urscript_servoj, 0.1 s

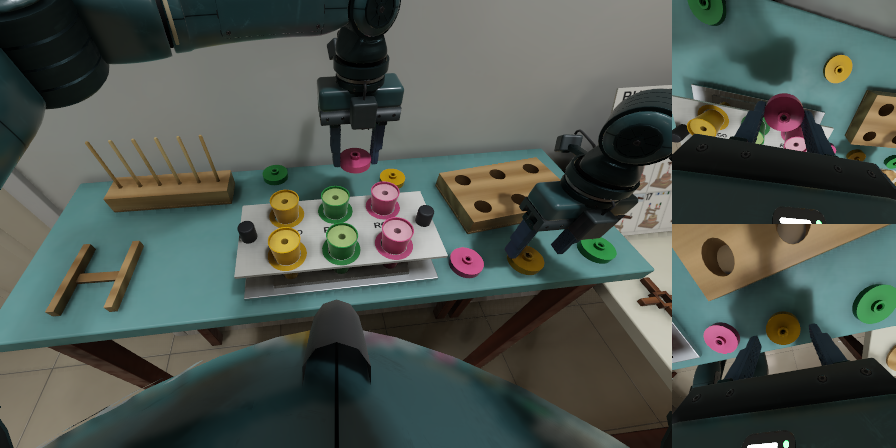R joints 100 73 -105 120 90 -83 41, 376 -313 42, 0 0 -100, 11 -99 0, 68. L joints 104 4 -101 70 107 -86 71, 501 -31 120, 0 0 -100, 12 -99 0, 51. Torso joints 355. Base. Head 0 50. Camera 106 0 419, 64 0 -77, 0 -100 0
servoj([1.7407, 1.2699, -1.8348, 2.1009, 1.5662, -1.4563, 0.7137]) # right
rq_move(97) # right
servoj([1.8205, 0.0683, -1.7596, 1.2205, 1.8623, -1.4984, 1.2401]) # left
rq_move(138) # left
set_torso([0.355])
set_base([0.000, 0.000, 0.0000])
set_head([0.0017, 0.8726])

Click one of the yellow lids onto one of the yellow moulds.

servoj([1.8663, 0.0330, -1.7293, 1.2966, 1.8978, -1.5142, 1.3515]) # left
rq_move(160) # left
set_base([0.000, 0.000, 0.0001])
